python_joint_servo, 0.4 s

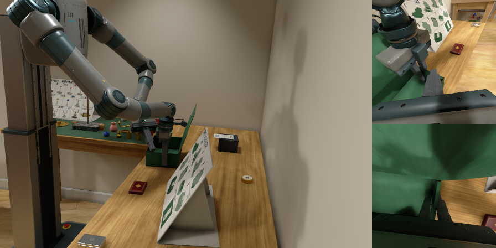R joints 42 0 -78 69 42 -82 61, 517 85 28, 1 0 -100, 9 -100 0, 17. L joints 43 45 -107 111 -29 -32 82, 454 82 91, 51 -61 -60, -77 -64 0, 0. Torso joints 915. Base. Camera 821 -1318 610, -14 95 -26, 98 16 6
right.servo_j([0.741, 0.006, -1.363, 1.199, 0.725, -1.426, 1.073])
right.gripper.move(0.017)
left.servo_j([0.747, 0.793, -1.861, 1.942, -0.502, -0.552, 1.439])
left.gripper.move(0.000)
torso.move(0.915)
base.move(0.000, 0.000, 0.000)

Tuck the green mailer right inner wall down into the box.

right.servo_j([0.743, 0.004, -1.362, 1.194, 0.727, -1.427, 1.071])
right.gripper.move(0.016)
left.servo_j([0.783, 0.785, -1.899, 1.956, -0.429, -0.581, 1.406])
torso.move(0.914)
